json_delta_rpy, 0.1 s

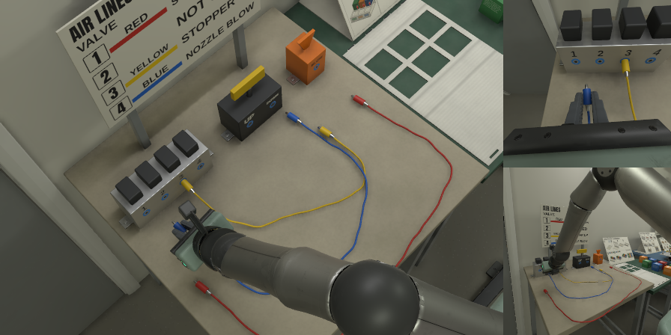R 252 -637 899, 4 -72 -70, -100 -6 1, 13. Base. Camera 403 -187 2026, -27 -35 -89, -70 71 -7

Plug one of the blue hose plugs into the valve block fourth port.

{"arm": {"position": {"x": -20.8, "y": -3.4, "z": 1.7}, "rotation": {"roll": 0.3, "pitch": -0.3, "yaw": -0.8}, "grip": 0.00}}
